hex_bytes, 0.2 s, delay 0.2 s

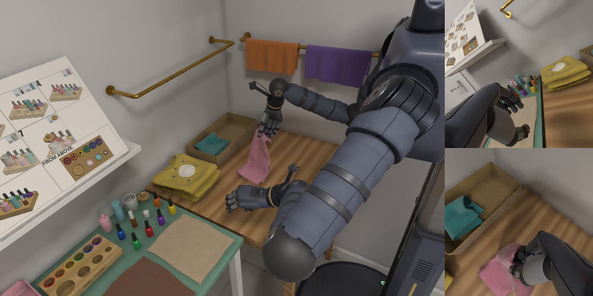R 103 700 1071, -43 83 -36, 30 50 81, 0, tips 18 37 125, 21 51 126, 4 46 125, -12 47 122, -28 49 109. L -1 720 696, -36 89 27, 88 42 -21, 32, tips 15 -24 124, 21 -70 126, 4 -70 125, -13 -71 122, -28 -73 109. Base. Camera 858, -5 58 82, 100 8 0

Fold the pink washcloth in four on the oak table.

7D98968317E37F0829FFF800800800800800800800800800800800800800800800800800800800800800AB8800800800800800800800800800800800800800800800800800800
